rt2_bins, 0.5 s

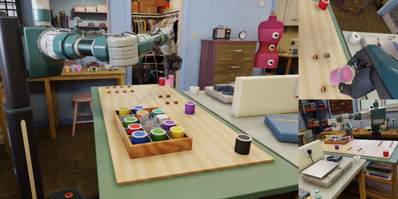R 537 -338 155, 0 0 -100, 95 32 0, 25, tips 15 19 124, 15 73 125, 7 45 64, -10 42 57, -22 42 51. Base. Camera -282 -1132 369, 63 73 -29, 76 -65 1

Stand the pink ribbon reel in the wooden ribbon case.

0 52 69 129 127 128 124 228 128 128 128 128 128 128 128 128 128 128 128 128 128 128 128 128 128 128
